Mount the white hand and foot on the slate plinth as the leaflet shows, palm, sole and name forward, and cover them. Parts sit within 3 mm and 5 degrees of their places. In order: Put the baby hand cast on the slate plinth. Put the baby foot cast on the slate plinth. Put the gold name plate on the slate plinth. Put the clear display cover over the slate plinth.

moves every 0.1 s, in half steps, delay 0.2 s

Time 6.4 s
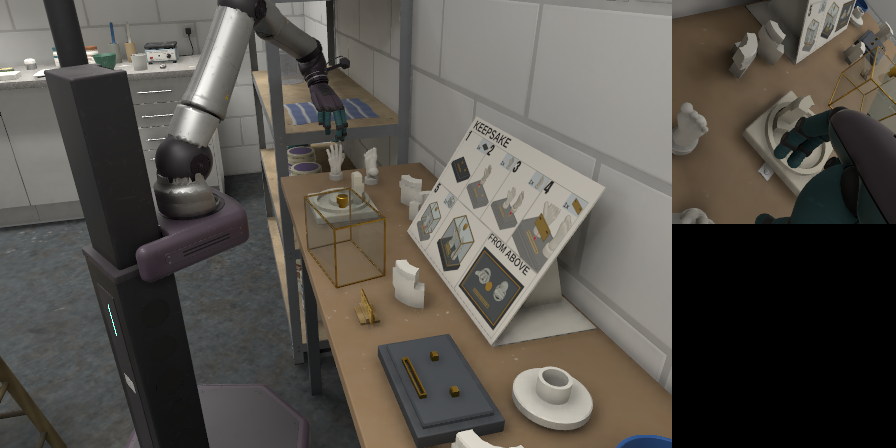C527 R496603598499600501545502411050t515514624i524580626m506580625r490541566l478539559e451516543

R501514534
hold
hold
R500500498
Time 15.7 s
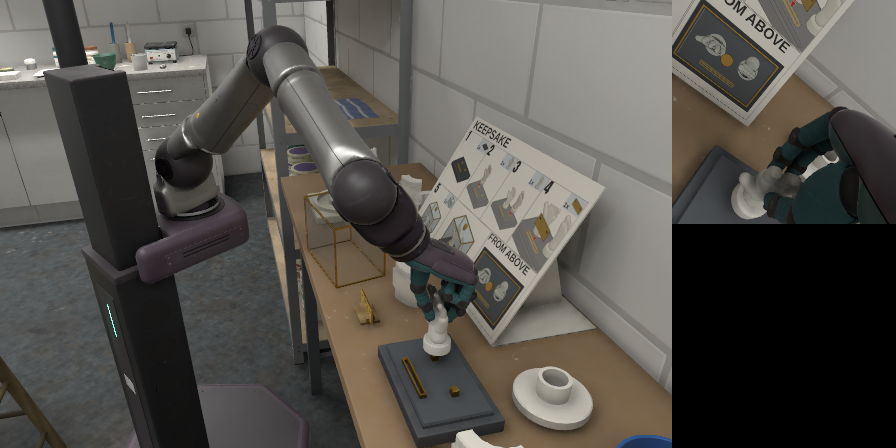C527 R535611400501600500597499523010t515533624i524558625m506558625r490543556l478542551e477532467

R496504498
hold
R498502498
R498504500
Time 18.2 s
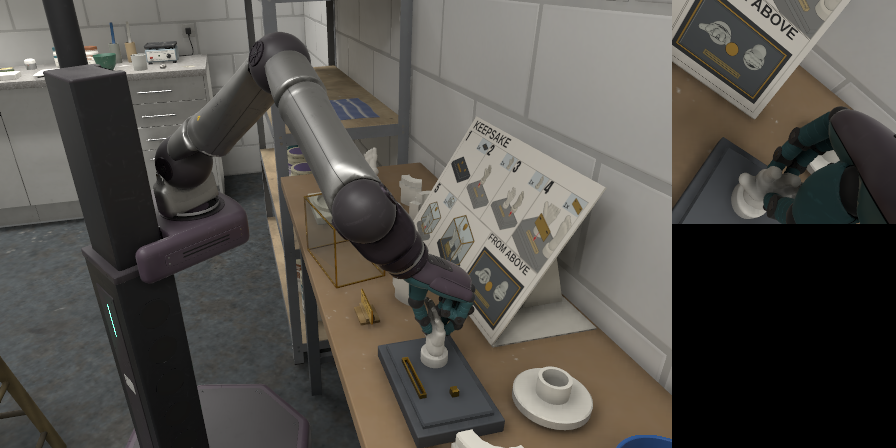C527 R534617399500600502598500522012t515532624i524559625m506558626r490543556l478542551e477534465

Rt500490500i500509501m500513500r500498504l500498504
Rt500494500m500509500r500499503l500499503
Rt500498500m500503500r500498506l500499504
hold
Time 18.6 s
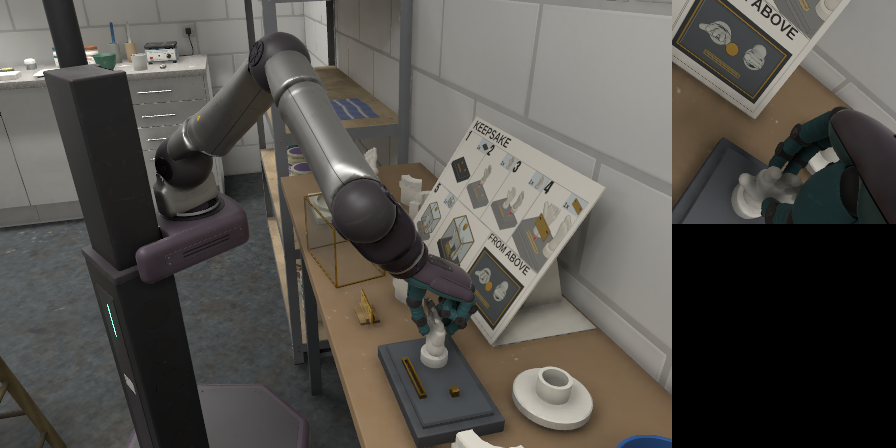C527 R534617399500600502598500522026t515526624i524566625m506567626r490542557l478541552e477534465

Rr500500504l501498504
Rr500500502
Rr500500502l501499503
Rr500500502
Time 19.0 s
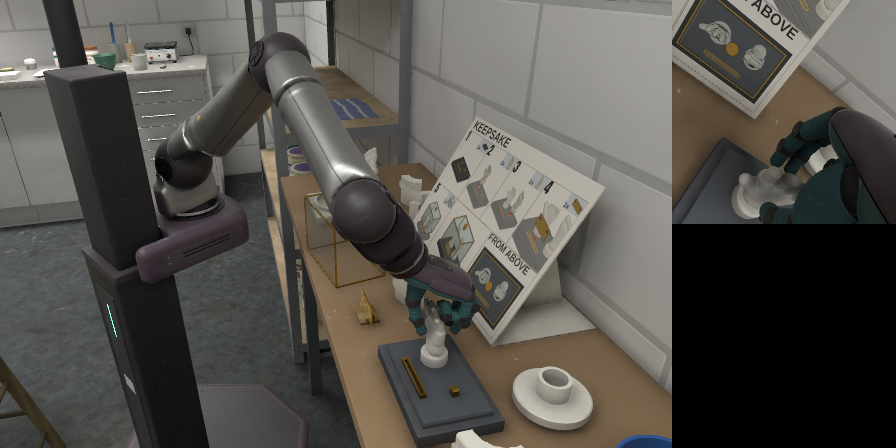C527 R534617399500600502598500522031t515524624i524569626m506570625r490540564l478539557e477534465

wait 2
R500484502t500492500i500509500m500508500
R500466500
R498440500t500493500
R498422502
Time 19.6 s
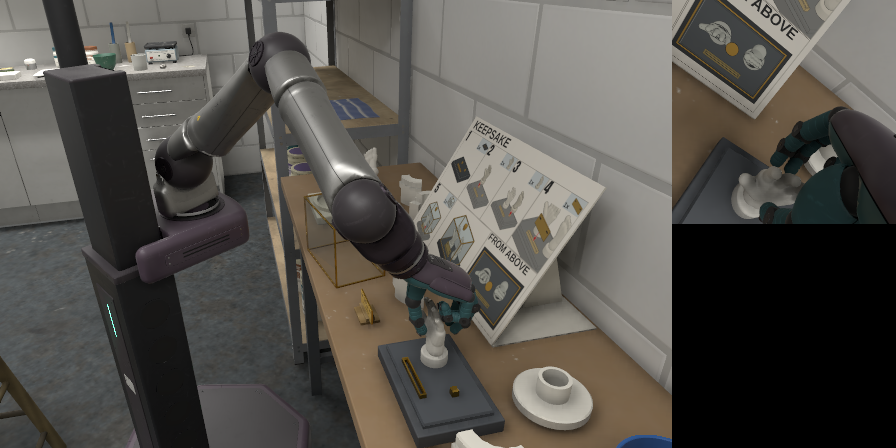C527 R534617399500600502598500522034t515522624i524572626m506572626r490540566l479539559e477534465

R496418506500502500500
R498426514500504500500
R497446534500508500500
R496460558500512500500
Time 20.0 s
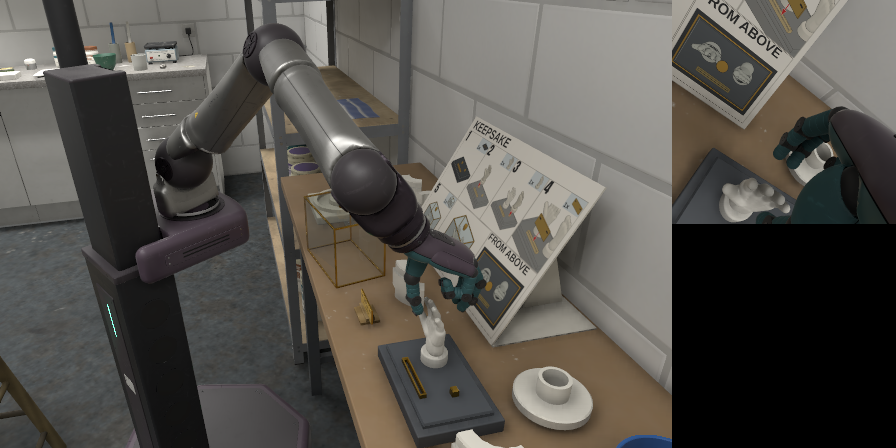C527 R534605399500600502598499522048t515515624i524578626m506578626r490540566l479539559e475530467

R495468588500518500500e477442587
R492468612500524500500e466432609
R493468634500528500500
R491470648500530500500
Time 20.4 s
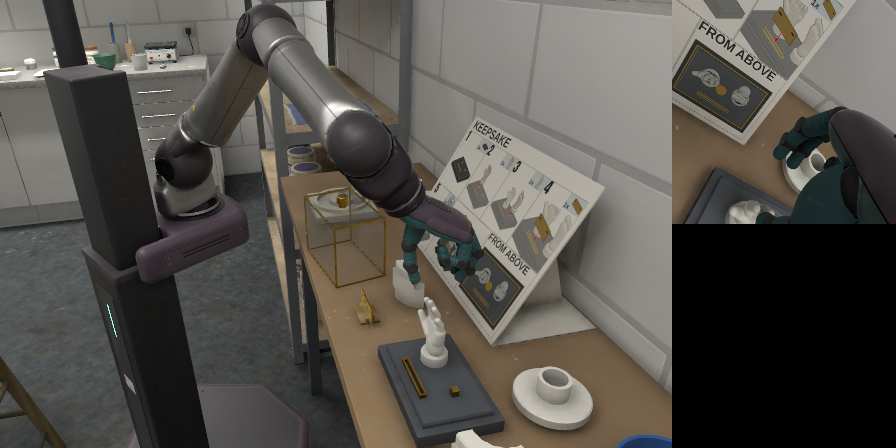C527 R534598407500600502599499516048t515515624i524578626m506578626r490540566l479539559e472523475

R491474654500532500500
R490476656500534500500
R490482656500534500500
R489486654500532502500
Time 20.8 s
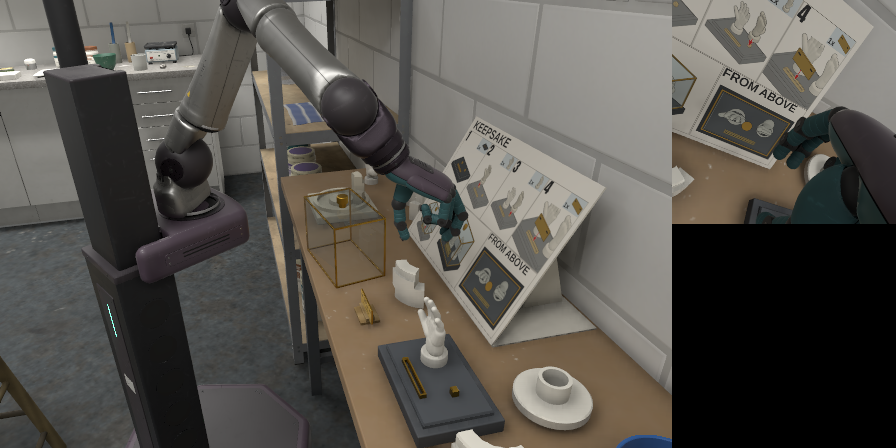C527 R533593431501600502600499498048t515515624i524578626m506578626r490540566l479539559e461510496

R491490646500530502500e388470550
R493494640500528502500e393476524
R493496632500528500500e404482503
R495498628500528500500e422488499
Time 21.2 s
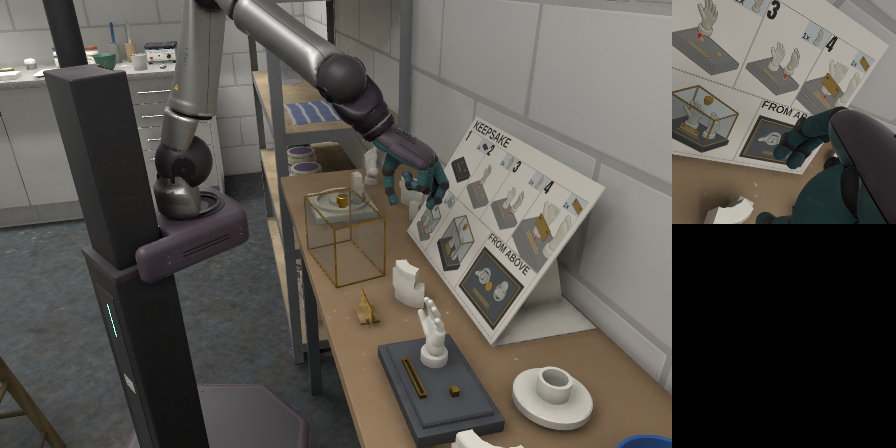C527 R531590459501600502597500477048t515515624i524578626m506578626r490540566l479539559e437502510

R494500626500528500500e442492504
R495504628500528500500
R493506632500528500500
R493508640498530500500
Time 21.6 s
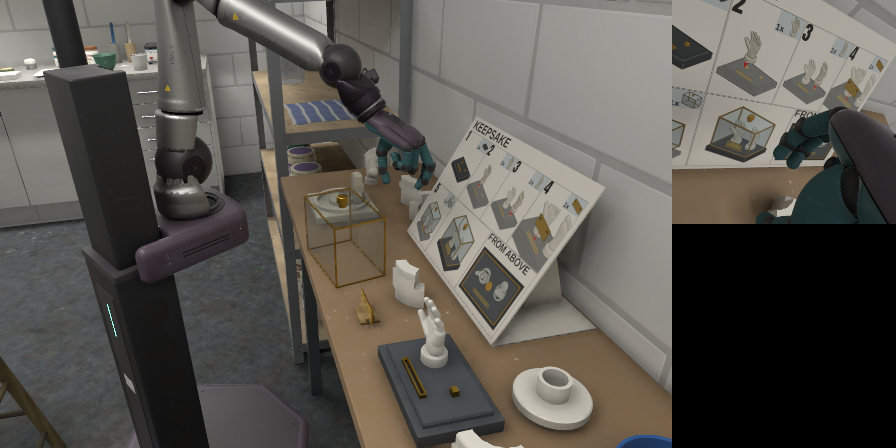C527 R530590481501600501592500462048t515515624i524578626m506578626r490540566l479539559e426500511

R491510648498532500500
R491510654500534500500
R490512656500534500500e498528616
R490512656500534500500
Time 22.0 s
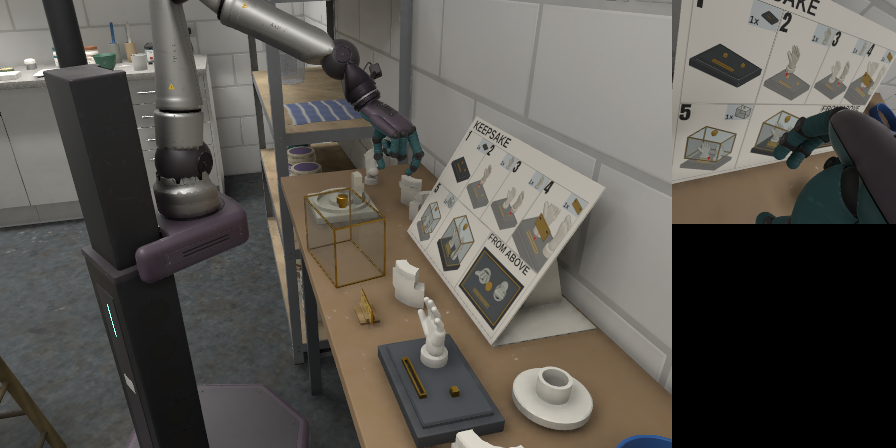C527 R529592501501600501586500449048t515515624i524578626m506578626r490540566l479539559e424501516

R490516658500534500500
R490516658500534500500
R490518656502534502500
R488518657502534502500
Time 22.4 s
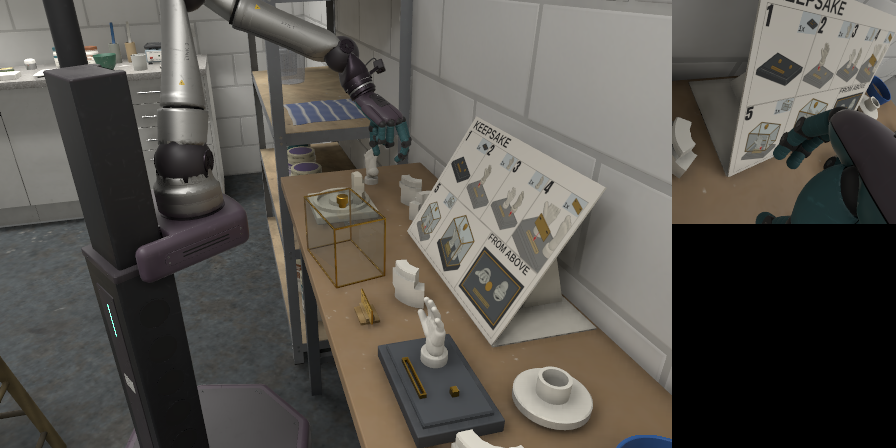C527 R527594531501600500572499431048t515515624i524578626m506578626r490540566l479539559e424509541

R487520655502534502500
R487520655500534502500
R489522654500532502500
R489526650500530502500
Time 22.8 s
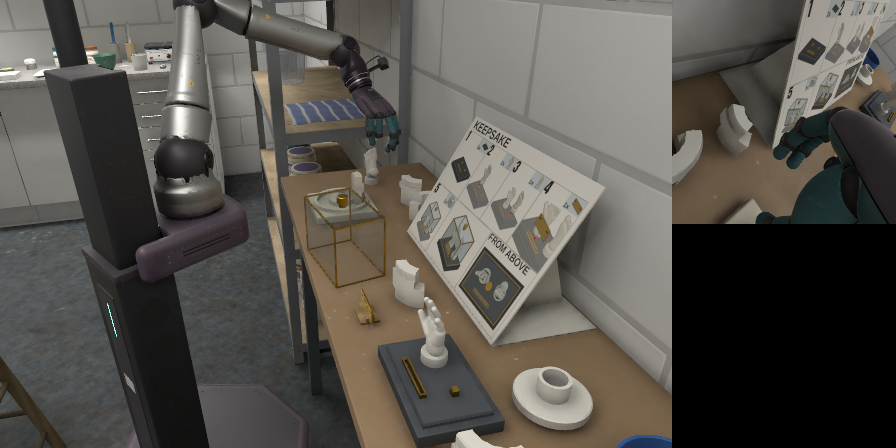C527 R525597557501600500557499418048t515515624i524578626m506578626r490540566l479539559e426520558

R491528644502528500500
R493530628502524500500
R494530608502518500500
R497528582502512502500
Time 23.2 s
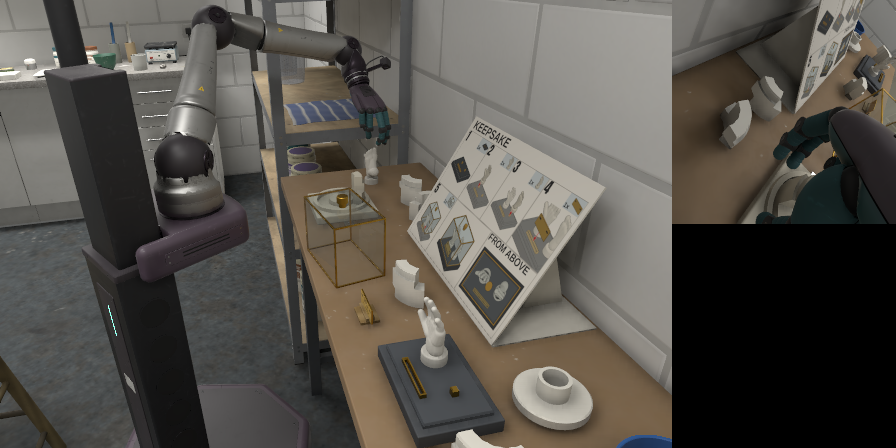C527 R524601583501600499541499409048t515515624i524578626m506578626r490540566l479539559e431533571

R500524556
R501516532
R500508514
hold
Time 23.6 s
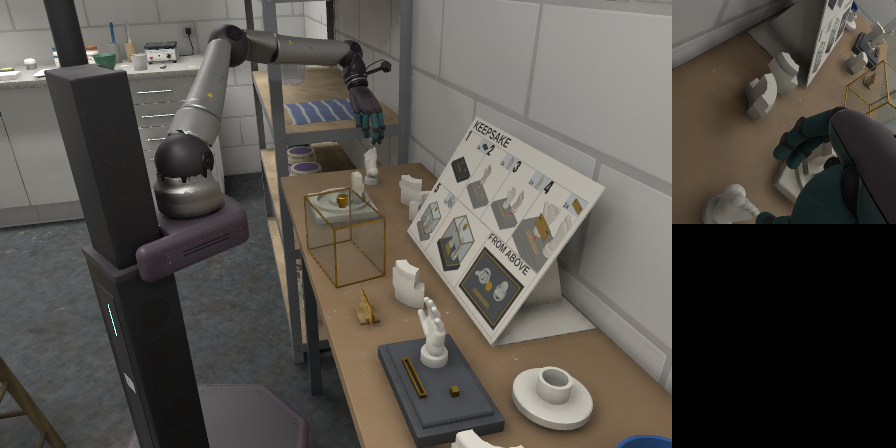C527 R523606596500600500535499406048t515515624i524578626m506578626r490540566l479539559e436540575

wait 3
R500498496500502500500
R502498494
R502498492
hold
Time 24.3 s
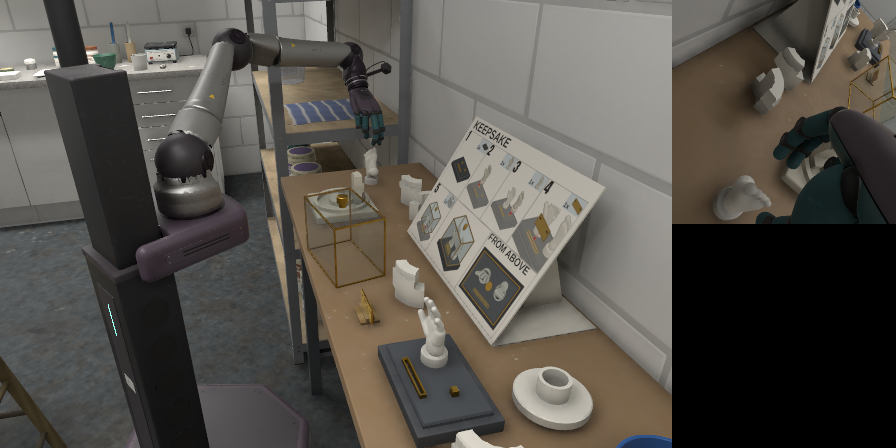C527 R523607598500600500535500406048t515515624i524578626m506578626r490540566l479539559e437542576

hold
hold
R496516498t500503500i500497500m500497500
R494532500500498500500t500506500i500494500m500495500
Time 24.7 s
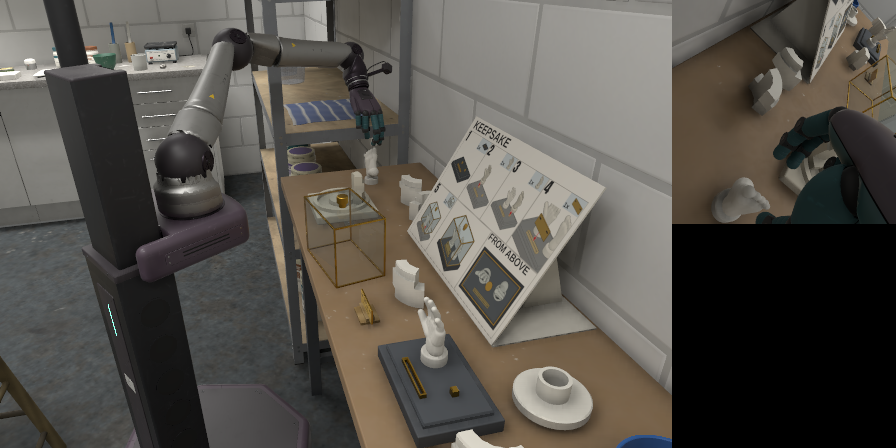C527 R523607598500600500534500406048t515515624i524578626m506578626r490540566l479539559e437542576

R494552500m500495500
R496560500t500504500i500494500m500495500
R498560498t500504500i500494500m500495500
R498552496i500494500m500494500
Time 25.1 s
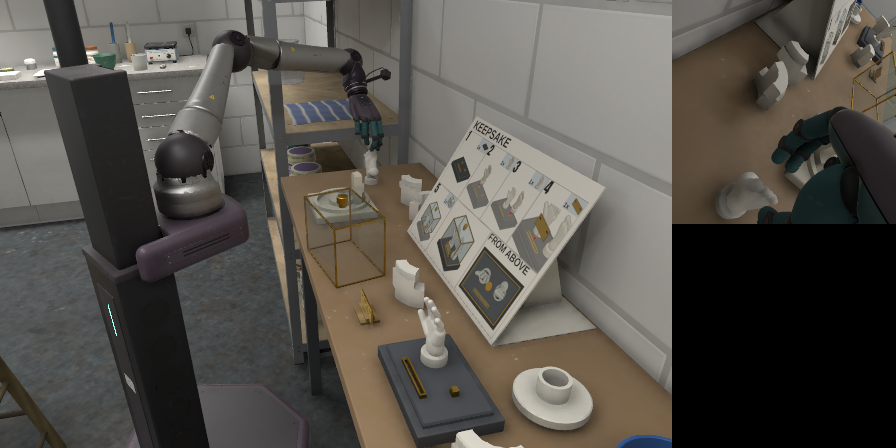C527 R522614598500600500535500406036t515521624i524572626m506572626r490540566l479539559e436544577

R500532496t500504500i500494500m500494500
R500516496t500504500i500494500m500494500
Rt500504500i500494500m500494500
Rt500504500i500494500m500494500
